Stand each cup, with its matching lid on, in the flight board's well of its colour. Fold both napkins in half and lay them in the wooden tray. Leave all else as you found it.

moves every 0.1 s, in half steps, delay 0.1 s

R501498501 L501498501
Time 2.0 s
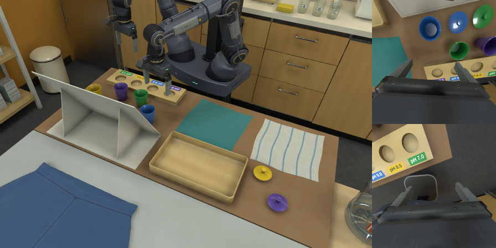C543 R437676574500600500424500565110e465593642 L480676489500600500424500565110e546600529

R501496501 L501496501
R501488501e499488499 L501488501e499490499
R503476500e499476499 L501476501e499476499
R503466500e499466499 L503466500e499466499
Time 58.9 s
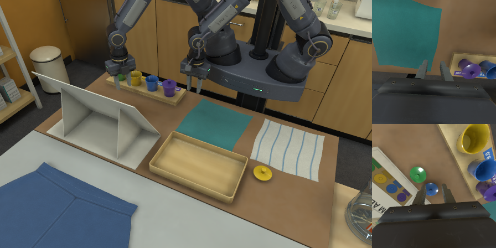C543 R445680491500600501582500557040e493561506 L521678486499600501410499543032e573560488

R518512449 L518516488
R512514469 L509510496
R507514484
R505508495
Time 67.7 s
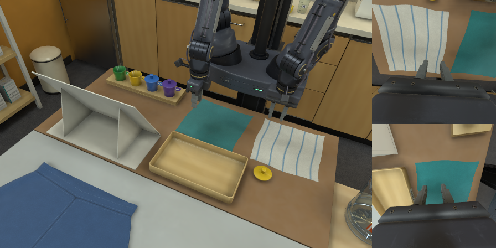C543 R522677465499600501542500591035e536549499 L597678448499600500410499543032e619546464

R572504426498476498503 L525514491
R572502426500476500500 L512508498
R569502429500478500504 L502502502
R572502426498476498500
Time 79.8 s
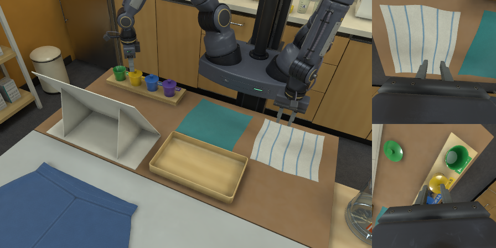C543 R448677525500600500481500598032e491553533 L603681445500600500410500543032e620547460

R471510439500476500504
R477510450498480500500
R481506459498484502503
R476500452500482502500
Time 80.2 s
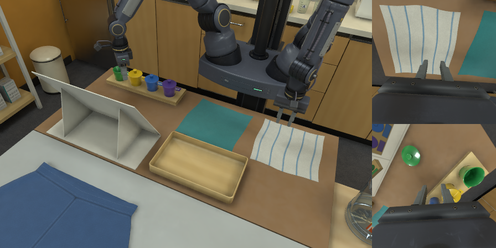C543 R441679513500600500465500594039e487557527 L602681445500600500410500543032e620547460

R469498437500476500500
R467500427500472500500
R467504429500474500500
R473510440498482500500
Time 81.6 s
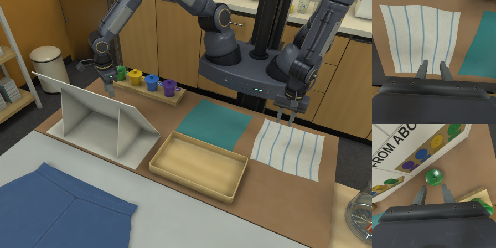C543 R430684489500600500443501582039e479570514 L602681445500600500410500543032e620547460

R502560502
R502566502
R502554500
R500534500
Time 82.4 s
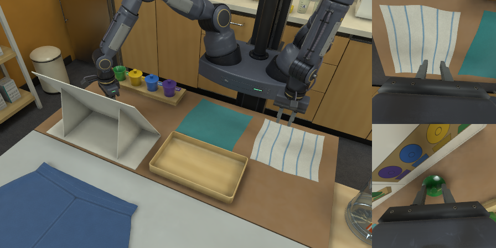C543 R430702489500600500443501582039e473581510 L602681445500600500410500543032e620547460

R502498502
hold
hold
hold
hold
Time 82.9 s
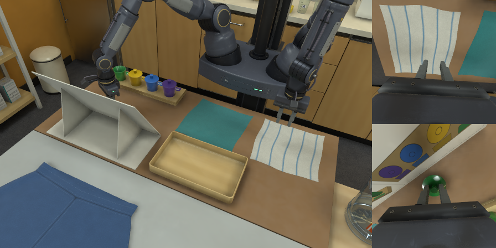C543 R430702489501600500443501582018e473581510 L602681445500600500410500543032e620547460

hold
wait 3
R502476502500500502500
R502452508
R502438530
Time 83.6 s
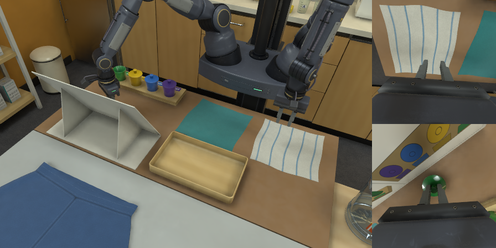C543 R430699489500600500443500582017e474577511 L602681445500600500410500543032e620547460

R502434559
R503440581
R504448589
R504456587
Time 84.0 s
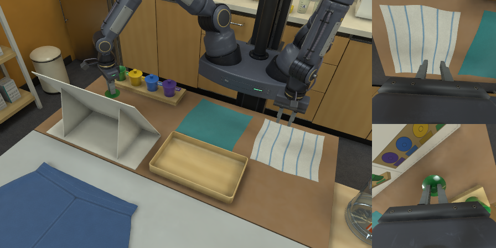C543 R430687500500600500443500582017e478568519 L602681445500600500410500543032e620547460

R504462579
R504466569
R504468567
R504474577
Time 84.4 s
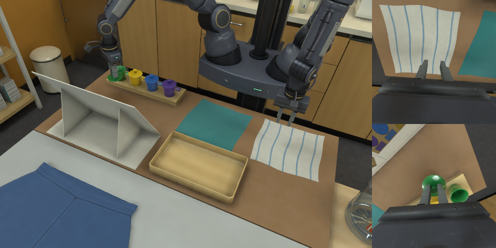C543 R430679518500600500443500582017e481561530 L602681445500600500410500543032e620547460

R503480583
R502488579
R502498567
R503508544
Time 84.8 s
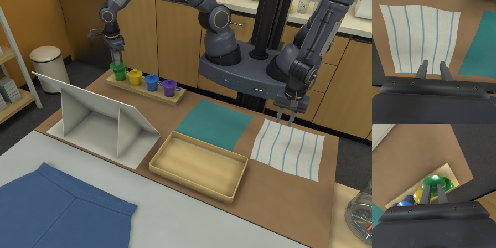C543 R431674535500600500443500582017e484558539 L602681445500600500410500543032e620547460

R503512522
R502508508
R503502504
hold
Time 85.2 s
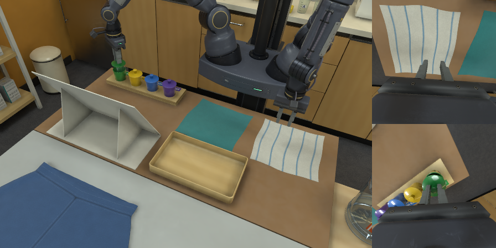C543 R431677541500600500443500582017e482559541 L602681445500600500410500543032e620547460

hold
hold
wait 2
R502510500
R500524502
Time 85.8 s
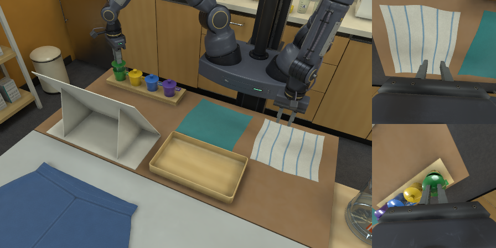C543 R431677541500600500443500582017e482559541 L602681445500600500410500543032e620547460

R500526502
R502520502
R502518502
R502514502
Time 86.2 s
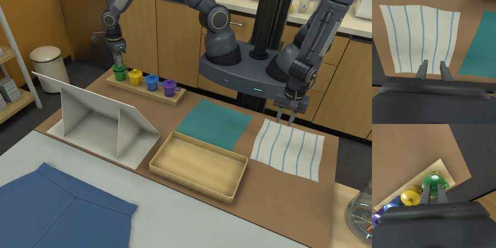C543 R431682541500600500443500582017e479562540 L602681445500600500410500543032e620547460

R502508500
hold
hold
R502498502
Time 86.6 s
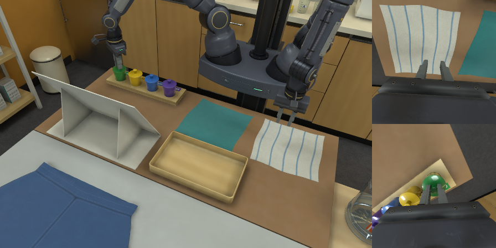C543 R430684541500600500443500582017e478563540 L602681445500600500410500543032e620547460

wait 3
R502498500500500500515
hold
hold
R502498502
hold
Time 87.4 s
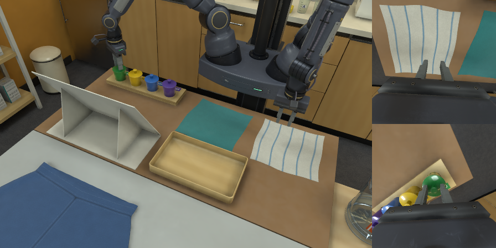C543 R430684541500600500443500582032e478563540 L602681445500600500410500543032e620547460

hold
R502480502 L495490503
R504462499500502500500 L487480505500502500500
R515460493500504500500 L483484508500514500500
R527466484500510500500 L481490508500526500500
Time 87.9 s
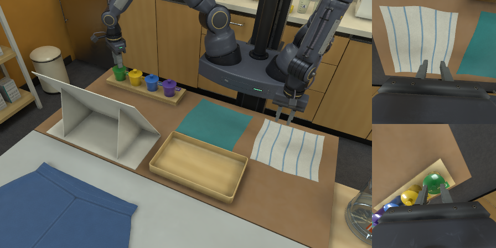C543 R431681541500600500443500582032e480561540 L601679446500600500410500543032e621546462

R553474469500520500500 L479494506500532500500
R576480454500530500500 L477496507500534500500
R591484444500536500500 L477498509500536500500
R590490443500536500504 L477498509500536500503
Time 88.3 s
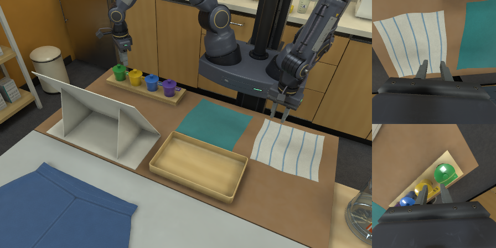C543 R441675534500600500456500590032e489554539 L596677447500600500422500563032e620546463

R590494443500536500500 L475500509500536500500
R594494440500538500507 L475500509500538502505
R590496441500538500500 L477500509500536502500
R592498440500538500500 L477502509500534500500
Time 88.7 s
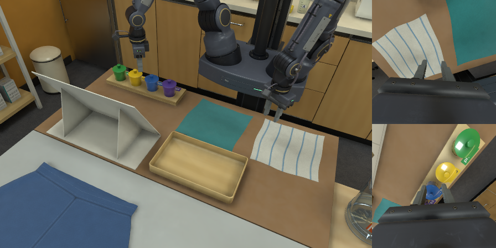C543 R461673521499600500482500598039e499547537 L590677449500600500443500582037e618547462

R592500440500538498500 L477502509500532500500
R592502442500538498505 L481502508500528500500
R590502442500538500500 L487502505500522500500
R592502442500536500500 L489500504500518500503
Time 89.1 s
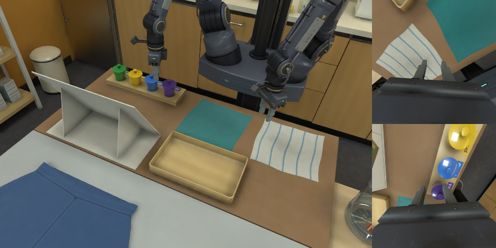C543 R481674507500600500511500599044e506545531 L585678451500600500465500593037e616548460

R594502442498536500500 L487498507500522502500
R593504444498538500500 L483496508500528502505
R591506444500534500500 L479496508500532500500
R583510446500528498503 L475494509500534500500
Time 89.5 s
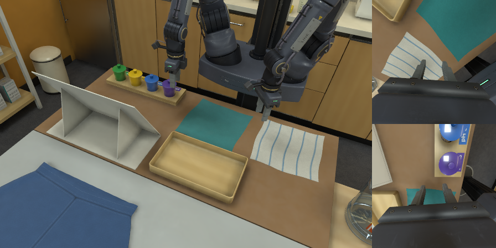C543 R501675495499600500538500592044e517543520 L581678452500600500482500598042e615548459

R572512454498516498500 L473494510500536500500
R558514465 L475496509500538500503
R538514478 L476496511500536500500
R524514487 L473496510500536500500
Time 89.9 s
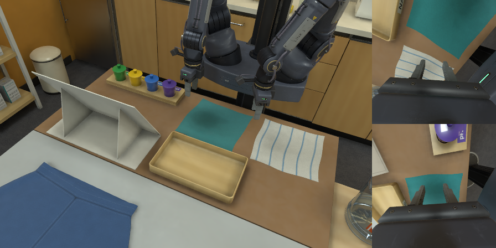C543 R516677485499600500550500587047e528545509 L576677453500600500509500600045e614550458

R509508494 L473498510500536500500
L475498509500534500500
R500500502 L479500508500530502500
L481500508500526502500
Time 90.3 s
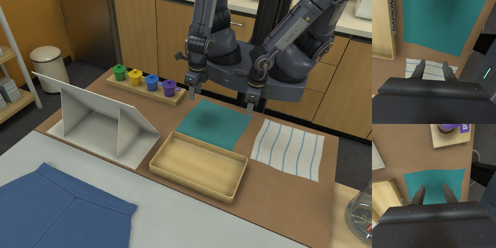C543 R519680483500600500550500587047e529546505 L570676455500600500535500593045e611551456

L481502508500518500500
L477506509500512500500
L481512508
L487516507
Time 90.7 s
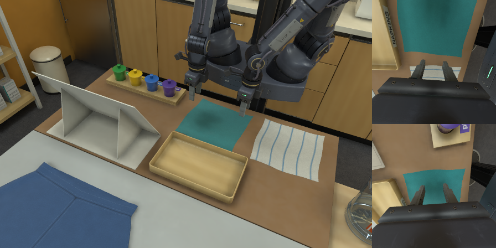C543 R519680483500600500550500587047e529546505 L565678457500600501550500587045e607554454

L495512503
L498502502
L500498502
hold
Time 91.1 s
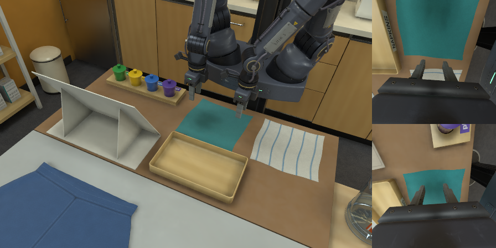C543 R519680483500600500550500587047e529546505 L563680457500600501549500587045e605554454

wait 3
L502500502
hold
hold
L502498502
hold
R500502500 L502502502
R500518502 L500518502
R500538502 L500538502
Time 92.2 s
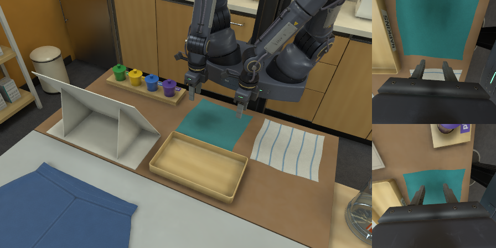C543 R519681483500600500550500587047e528548503 L564681457500600501549500587045e603555454

R500562500 L500562502498500500500
R500580500 L502580502
R500578502 L502576502500498500500
R502568502 L503566504
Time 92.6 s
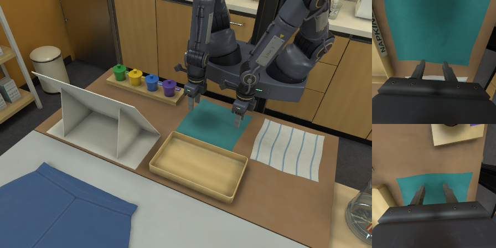C543 R519695483500600500550500587047e524556491 L564695457500600500549500587045e593561453

R502548502 L503548504
R502530502500498500500 L502530502
R502516502 L502516502
R502506500 L500508502
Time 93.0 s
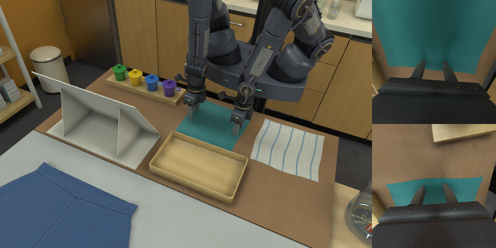C543 R519705483500600500549500587047e519568480 L564705458500600500549500587045e581570454

R500502500 L500504500
R500502502 L500502500
R500502502500500500497
hold
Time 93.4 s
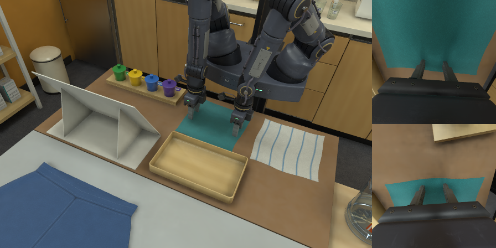C543 R519705483500600500549500587047e519569480 L564705458500600500549500587045e580570454

hold
hold
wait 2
R500502502500500500490 L502502500498500500490
R500502502500500500490 L502504500498500500490
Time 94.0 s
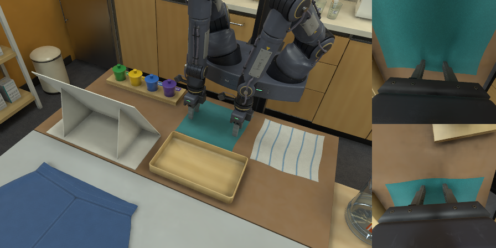C543 R519705482500600500549500587038e519569480 L564705458500600500549500587045e580570454

R500504502500500500490 L500504502500500500490
R500504502500500500490
R500502502500500500490 L502504500500500500490
R500502502500500500490 L502504500500500500490
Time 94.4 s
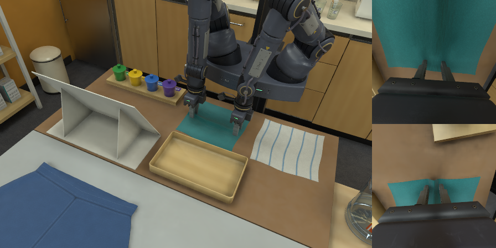C543 R519705483500600500549500587025e519569480 L564706458500600500548500587036e580570454

R500504502500500500492 L502502500500500500490
R500504502500500500492 L502504502500500500490
R500502502500500500495 L502504502500500500490
L502504502500500500491
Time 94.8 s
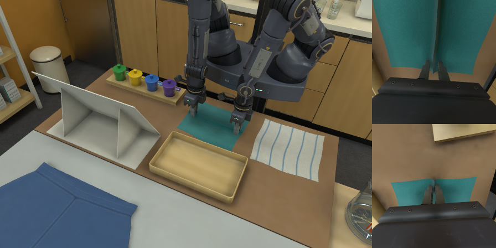C543 R519705483500600500549500587006e518569480 L564706458500600500548500588019e580570454

L502504502500500500492
R500504502 L502504502500500500495
hold
hold
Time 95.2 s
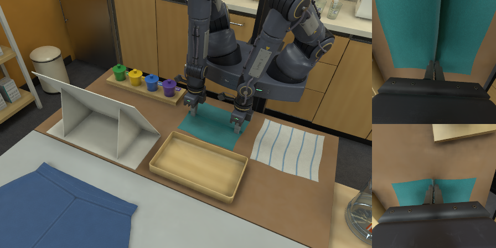C543 R519705483500600500549500587002e518569480 L564706457500600500548500588003e580570454

R500502502
hold
hold
R500504502
hold
hold
R500502502
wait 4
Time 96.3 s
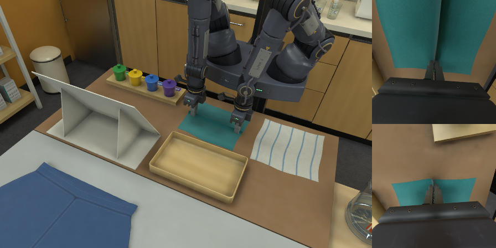C543 R519706483500600500549500587002e518569480 L564706458500600500548500588003e580570454

hold
hold
hold
hold
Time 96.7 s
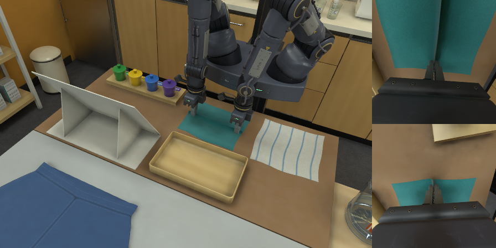C543 R519705483500600500549500587002e518569480 L564706458500600500548500588003e580570454

hold
hold
hold
R500504500
hold
R500502500
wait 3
R500504502
hold
hold
R500502502
hold
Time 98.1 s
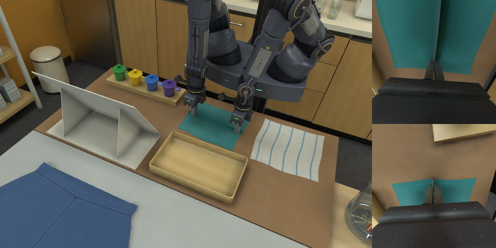C543 R519705483500600500549500587002e518569480 L564706458500600500548500588003e580570454

L502502502
hold
L502504502
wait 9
R502504500
hold
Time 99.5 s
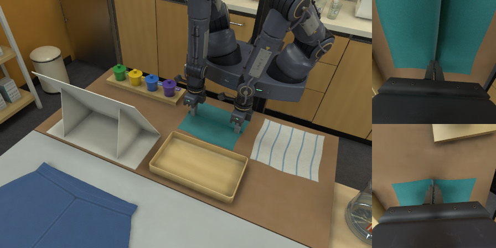C543 R519705483500600500549500587002e519569480 L564706458500600500548500588003e580570454

hold
R500502502
hold
hold
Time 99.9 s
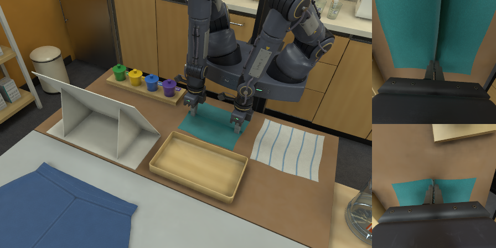C543 R519705483500600500549500587002e518569480 L564706458500600500548500588003e580570454

hold
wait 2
R500478498 L502478500
R499450496 L502452498
R501422494 L501422494
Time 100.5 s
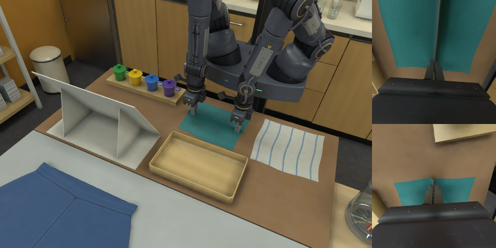C543 R519702482500600500549500587002e519567481 L564702457500600500548500587003e582569453

R500406492 L501406494
R498400488 L498402490
R497398484 L497400484
R492404471 L492406471
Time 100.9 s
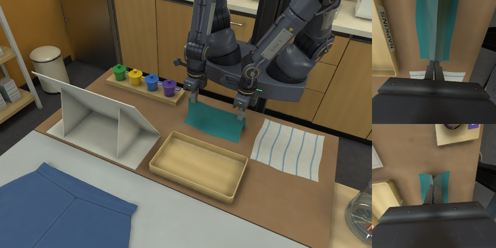C543 R518679479500600500549500587002e530547504 L563680455500600500548500588003e606555453

R488414453 L489416455
R481432430500496502500 L485432436500496500500
R476450413500494502500 L482450422500494500500
R474470403500494500500 L478472415500494500500
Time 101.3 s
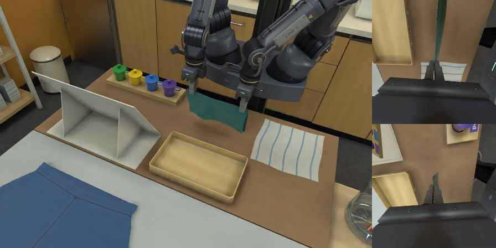C543 R515665468500600500547500588002e533543512 L560665444500600500547500588003e615552453

R474488405500494500500 L478490413500494500500
R476496405 L480496412500494500500
R478500415498496500500 L482500422498496500500
R485500438498496500500 L486500444498498500500
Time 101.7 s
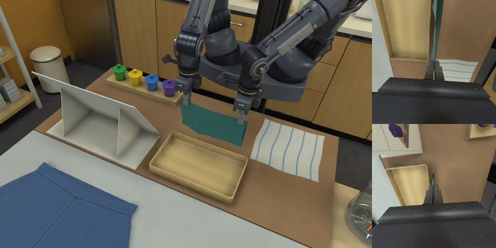C543 R510663446500600501544499590002e532549500 L556663424500600501543499590003e615557447

R490498459 L490498463498498500500
R496498480 L496498482
hold
hold
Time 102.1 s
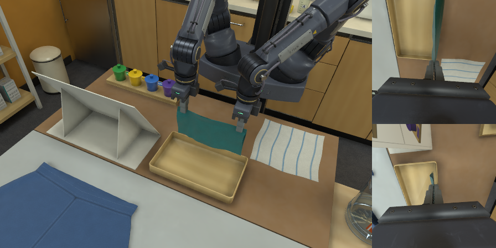C543 R508663438500600500543500590002e531553494 L554663417500600500542500591003e613560444

hold
hold
hold
hold
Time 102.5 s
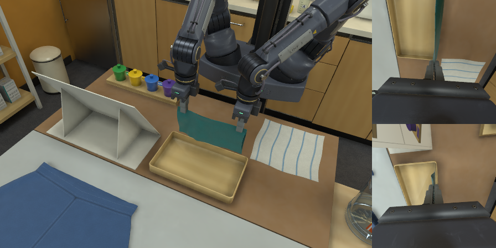C543 R508663439500600500543500590002e531553494 L554663417500600500542500591003e613560444

hold
hold
hold
hold
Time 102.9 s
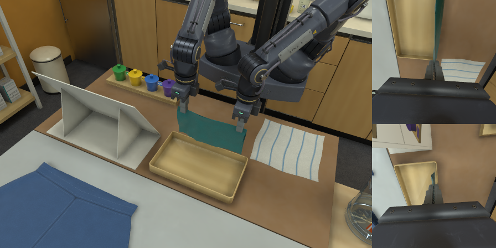C543 R508663439500600500543500590002e531553494 L554663417500600500542500591003e613560444

hold
hold
hold
hold
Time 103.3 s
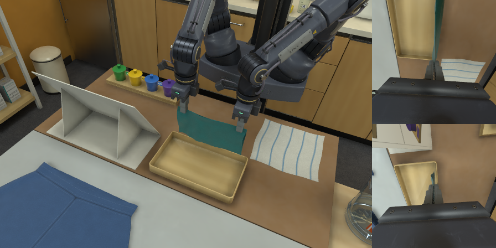C543 R508663439500600500543500590002e531553494 L554663417500600500542500591003e613560444

hold
hold
hold
R497520496 L499520496
R496542491 L496544491
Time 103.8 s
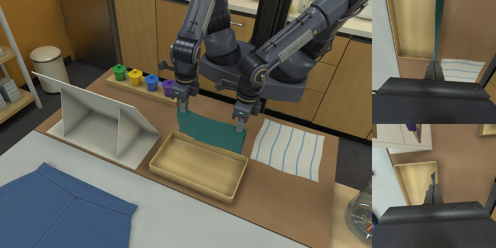C543 R508663439500600500543500590002e531553494 L554663417500600500542500591003e613560444

R493560485 L492562483
R492566481 L492566479
R488562474 L488560472500502500500
R484552464 L484552464
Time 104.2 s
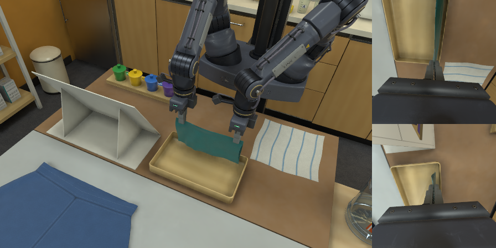C543 R506675435500600501543500590002e530560485 L552675413500600500542500591003e608567438

R481546459 L482546461
R481544459 L481542459
R479544459 L481542457
R479542459 L479542459
